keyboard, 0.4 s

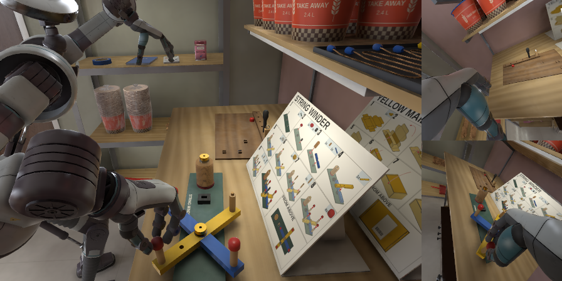R -117 391 341, 0 100 0, 66 0 75, 16, tips 20 39 152, 36 72 154, 8 77 154. L -248 203 1147, 0 100 0, -91 0 -41, 119, tips 21 14 152, 30 -130 154, 6 -130 154. Camera 1406, -1 47 88, 100 2 0

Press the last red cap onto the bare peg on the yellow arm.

R> r16 z18 thumb 1 -6 1 index -2 10 0 middle 0 5 1
